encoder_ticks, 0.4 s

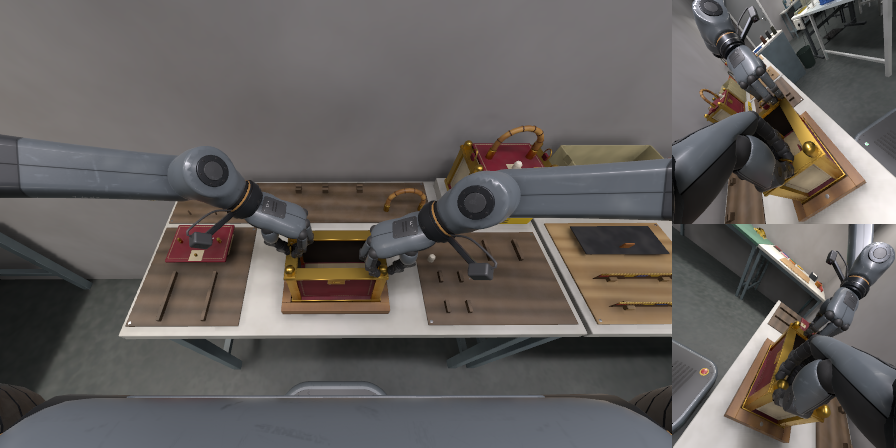R joints 86 85 -110 128 -63 28 129, 351 -93 928, -1 -1 -100, 10 100 -1, 11, tips 17 35 123, 25 62 125, 6 61 124, -14 42 56. L joints 90 79 -114 120 -49 29 112, 393 87 927, 1 0 -100, 0 100 0, 0, tips 16 -37 123, 24 -52 123, 6 -53 124, -14 -43 56. Torso joints 661. Base. Head 0 55. Camera 120 0 1405, 57 0 -82, 0 -100 0
3026,3020,796,3509,1326,2365,3513,11,17,35,123,25,62,125,6,61,124,-14,42,56,3074,2943,750,3412,1490,2383,3327,0,16,-37,123,24,-52,123,6,-53,124,-14,-43,56,661,0,0,2048,2047,2674

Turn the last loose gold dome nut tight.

3125,3038,715,3559,1089,2280,3905,0,19,47,118,24,51,121,6,53,120,-13,42,57,3070,2937,748,3406,1490,2380,3327,0,24,-74,103,22,-31,112,6,-35,114,-13,-43,56,660,0,0,2048,2049,2674
